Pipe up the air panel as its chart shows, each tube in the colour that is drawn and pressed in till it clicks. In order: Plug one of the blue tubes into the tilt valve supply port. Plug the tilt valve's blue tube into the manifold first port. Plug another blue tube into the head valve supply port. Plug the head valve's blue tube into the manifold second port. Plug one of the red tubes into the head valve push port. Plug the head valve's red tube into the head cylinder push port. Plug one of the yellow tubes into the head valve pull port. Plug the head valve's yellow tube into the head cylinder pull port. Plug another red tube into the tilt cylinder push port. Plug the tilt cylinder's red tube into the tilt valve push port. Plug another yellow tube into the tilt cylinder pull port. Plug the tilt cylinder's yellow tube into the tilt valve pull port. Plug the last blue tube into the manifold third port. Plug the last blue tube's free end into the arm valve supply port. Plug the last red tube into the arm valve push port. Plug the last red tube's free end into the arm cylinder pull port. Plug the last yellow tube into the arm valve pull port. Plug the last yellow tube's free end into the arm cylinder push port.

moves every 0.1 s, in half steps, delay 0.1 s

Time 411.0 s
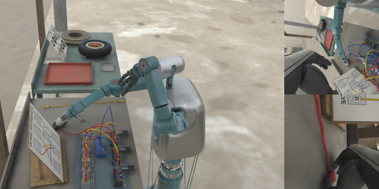C530 R382831705459581542428500430013t517527606i517567607m506543574e476767738 L490693597443581488513494401096t515512623i521394624m504394625e543711555

Rt500499501
R499506504t500504501i500496501
hold
R499508504502500500500i501496501
Rt501503500i501496500
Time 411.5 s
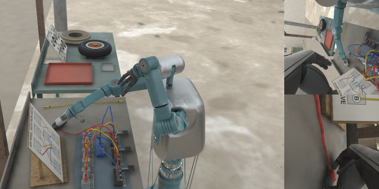C530 R382831705459581542428500430009t517530606i518565607m506543574e476767738 L490693597443581488513494401096t515512623i521394624m504394625e543711555

Ri501496501
R502508502i500496501
Rt500502500i500496501
Rt500503500i500495500
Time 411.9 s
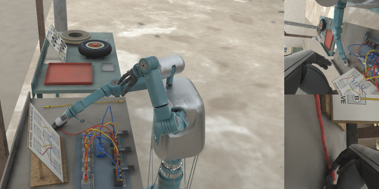C530 R382831705458581542429499430004t517533606i518561607m506543574e476767737 L490693597443581488513494401096t515512623i521394624m504394625e543711555

Ri500498500
Rt501504497i501495497m500500499
Rt502510494i502489494m500500497
Rt502515491i503484491
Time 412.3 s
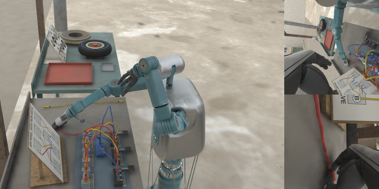C530 R382831705458581542428500430002t517534606i518559607m506543574e476767737 L490693597443581488513494401096t515512623i521394624m504394625e543711555

Rm500500497
Rt502516491i503484491m500500497
Ri502484491m500500497
Rm500500497
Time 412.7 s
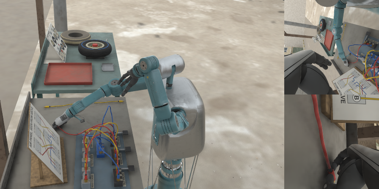C530 R382831705458581542428499430001t518535606i519559607m506544570e476767738 L490693597443581488513494401096t515512623i521394624m504394625e543711555

hold
R504496501497502495500m500500497
R506474501492504490500
R510448500486506487500t502515492i502485491m500500497
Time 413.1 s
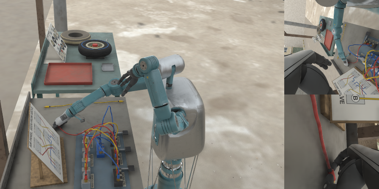C530 R383830705461582541428500431001t518535606i519559608m506544566e476767738 L490693597443581488513494401096t515512623i521394624m504394625e543711555

R519430498479508482500t501511495i501489494m501500497e495452536
R527428499474510479500t501507497i500492496
R531434500472510478500t501509495i501491495m500501498
R533440500472510478500t501511494i502489494
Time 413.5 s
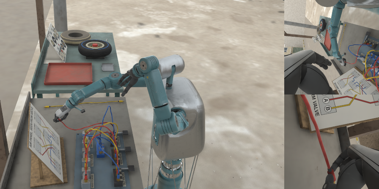C530 R387816704474592529423499436002t518534606i518559608m507544563e475758745 L490693597443581488512494401096t515512623i521394624m504394625e543711555

R535444501472512478500t502513493i503488493m500501500
R537450497470512478500t502514492i503486492
R538452495470512478500t502516491i502485490
R538454491470512478500t502516491i500484490
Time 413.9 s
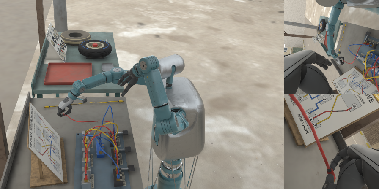C530 R395805703491599509418498443002t518535606i520558608m507545563e477754755 L490693597443581488512494401096t515512623i521394624m504394625e543711555

R539458487469514480500
R540462483471514482500t502514492i502485491e512486533
R542464482471514482500t502511494i501489493
R543466476469516484500t501507496i500493495m500501499
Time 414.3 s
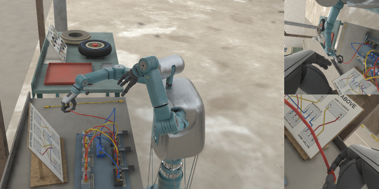C530 R404796700505599488413498452002t518535606i518558608m507545563e479751762 L490693597443581488512494401096t515512623i521394624m504394625e543711555

R544472472469516484500
R545476468470516486500i500493496
R545478466470518486500
R545482466468518488500m500499501
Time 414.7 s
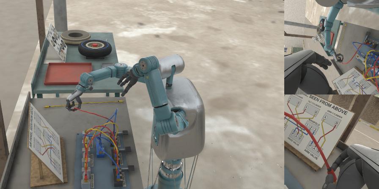C530 R414790693512593465407498463002t518535606i518558608m507546562e482751769 L490693597443581488512494401096t515512623i521394624m504394625e543711555

R543488468467518490500
R541496469469518490500
R539502469469520490500
R536510470469522492500e516516523
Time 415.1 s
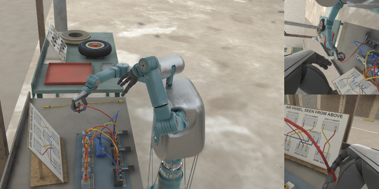C530 R423787685513581443403499477002t518535606i519558608m507545563e486753775 L490693597443581488512494401096t515512623i521394624m504394625e543711555

R534518472471522494500e516522521
R534532474470522496500e516544513
R529544475470522496500
R524554480474520497500i501492495
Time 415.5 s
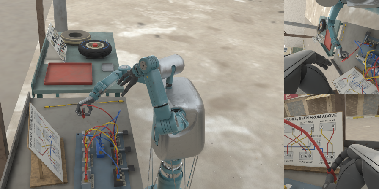C530 R431792678505566425400499493002t518535606i519558608m507545563e489759779 L490693597443581488512494401096t515512623i521394624m504394625e543711555

R517562485480516498500i501493496
R512562490488510500500
R507552495494506499500t501507497
R502534500496504499500
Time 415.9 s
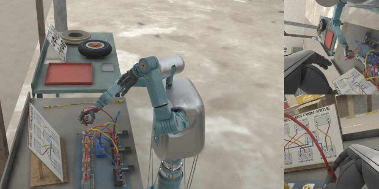C530 R434804675498557418400501503002t518535606i519558607m507545563e493774779 L490693597443581488513494401096t515512623i521394624m504394625e543711555

hold
hold
hold
hold
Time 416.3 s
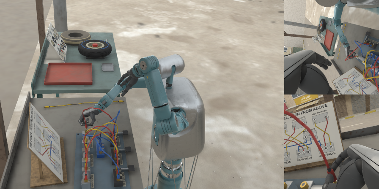C530 R434807675497555417400501504002t518534606i519558607m507545563e495778778 L490693597443581488513494401096t515512623i521394624m504394625e543711555

hold
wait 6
R500504500493500505500
R498506498486500511500
R498506498483500515500i501492495
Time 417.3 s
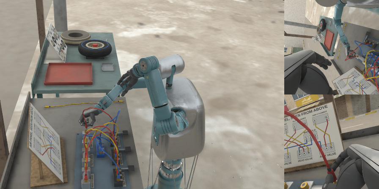C530 R434807675496553415400498504002t518534606i519558607m507545563e495779778 L490693597443581488513494401096t515512623i521394624m504394625e543711555

R500506498483500513500t500507497i501493496
R500504500490500508500i502492496
Ri501493496
R500500500
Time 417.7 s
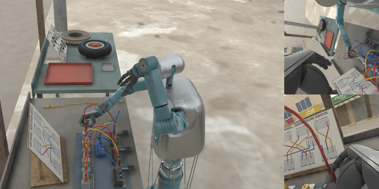C530 R434808675492544411400491504002t518534606i519558607m507545563e500787778 L490693597443581488513494401096t515512623i521394624m504394625e543711555

hold
R500500500
hold
hold
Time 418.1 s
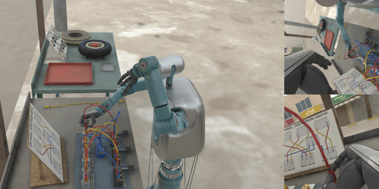C530 R434808675492544411400491504002t518534606i518558607m507545563e500787778 L490693597443581488513494401096t515512623i521394624m504394625e543711555

hold
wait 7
R500500500498500500500
hold
R500502502498500500500
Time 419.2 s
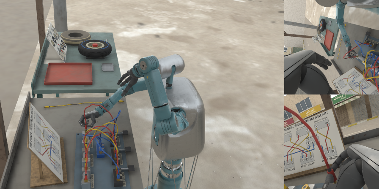C530 R434808675492544411400491504002t518534606i518558607m507545563e500787778 L490693597443581488513494401096t515512623i521394624m504394625e543711555

R502506500
R502508500
R500508500
hold
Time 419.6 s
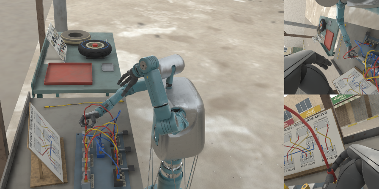C530 R434809675492543410400491505002t518534606i518558607m507545563e501788778 L490693597443581488513494401096t515512623i521394624m504394625e543711555

R500504500i502492496
Rt500509495i502490494
Rt500511494i502489493
Rt500514493i502487492
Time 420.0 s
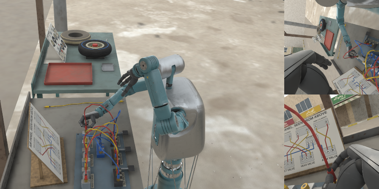C530 R434809675492543410400491505002t519534606i519558607m507545563e501788778 L490693597443581488513494401096t515512623i521394624m504394625e543711555

R500506500500500502500t500516491i503485490
R502510500499500504500t501517490i503484489
R500512500500500508500i500485490
R500518500500500508500
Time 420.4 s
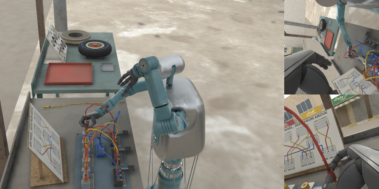C530 R434810675492543410401490504001t518534606i520558607m507545563e502790778 L490693597443581488513494401096t515512623i521394624m504394625e543711555

R502518500500500508500
R504522503502502509500
R504524501503502507500
R504528501
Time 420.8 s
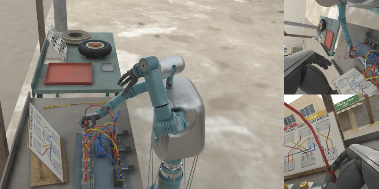C530 R434811675488542410402482504001t520535606i518558607m507545563e504794776 L490693597443581488513494401096t515512623i521394624m504394625e543711555

R502528500
R502526502
hold
R504518501500500498500
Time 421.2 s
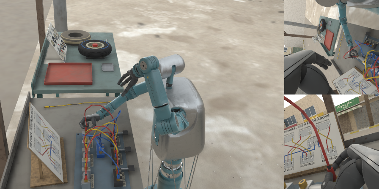C530 R434812675487542410402481505001t521536605i518559607m507545563e505795776 L490693597443581488513494401096t515512623i521394624m504394625e543711555

hold
hold
R500508500t499509495i502489494e495494503
R498500502t500502499i501498499
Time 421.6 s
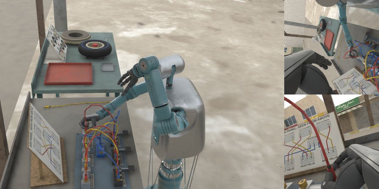C530 R434812675488542410402481504001t521536605i518559607m507545563e505795776 L490693597443581488513494401096t515512623i521394624m504394625e543711555

R498498500t500499500i500501500
R501498504t500499500i500502500
R505488525500502500500t500498501i500502500
R508480551504508499500t500497500i500502499
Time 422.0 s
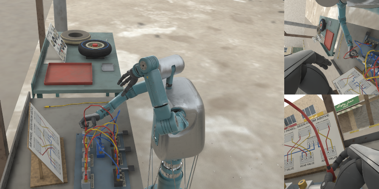C530 R434812676488543410402482505003t522535605i518561608m507545563e504794777 L490693597443581488513494401096t515512623i521394624m504394625e543711555

R511478567513518496500t499493501i499506500m500499503
R513484572520530494500t497494501i499505500m500499506
R508492565524536490500m500500506
R504498554529538489500t497498500m500500506e496482509
